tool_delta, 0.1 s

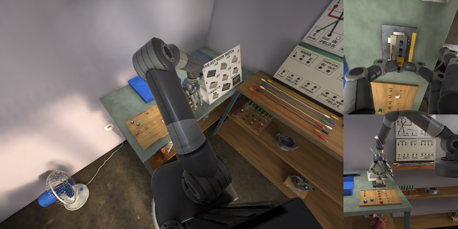R 122 741 649, 0 100 2, 66 2 -75, 8, tips 0 -18 158, 30 95 176, 0 13 160, -30 95 176. Camera 830, 0 82 57, 100 0 0

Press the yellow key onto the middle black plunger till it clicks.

R500500500501500500492t500505497i500500500m500492496r500500500
